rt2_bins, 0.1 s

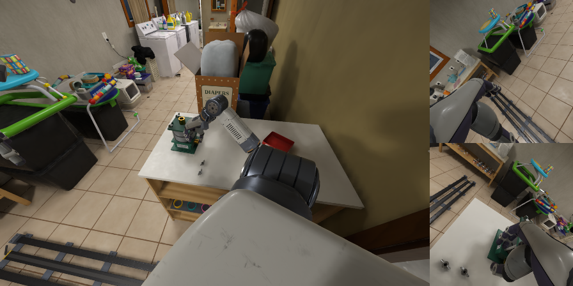R 436 -445 173, 0 0 -100, 96 28 0, 36, tips 15 21 125, 24 72 125, 6 72 125, -10 41 66, -21 40 59. L 625 -5 405, 0 0 -100, -100 0 0, 96, tips 15 12 123, 21 -106 124, 4 -106 125, -13 -107 122, -28 -104 102. Base. Head -58 46. Camera 92 -69 660, 37 -60 -72, -85 -52 0

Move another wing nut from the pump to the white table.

0 142 127 135 129 128 129 160 128 128 128 128 128 128 128 128 128 128 128 128 128 128 128 128 128 128 128 128 128 0 128 128 128 128 128 128 128 128 128 128 128 128 128 128 128 128 128 128 128 128
